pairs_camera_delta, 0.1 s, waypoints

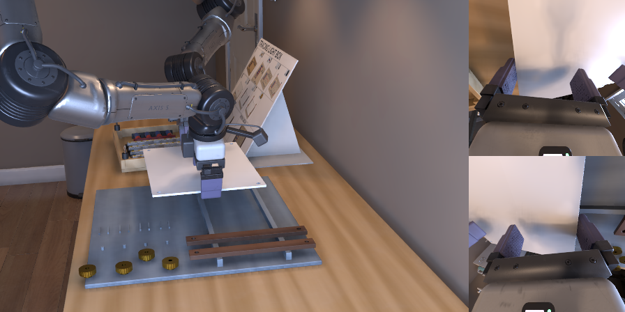R -54 37 1242, -4 80 60, 19 59 -78, 94. L -97 -26 1441, 9 100 -1, 18 -3 -98, 94. Base. Camera 521, -3 -95 -31

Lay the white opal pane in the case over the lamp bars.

R: position x=-19 y=-18 z=+50 rotation rx=+0.9 ry=+1.7 rz=+0.6 | L: position x=-19 y=-15 z=+42 rotation rx=-0.1 ry=+2.3 rz=+0.5 | base forward=+0 left=+1 turn_left=+0.0
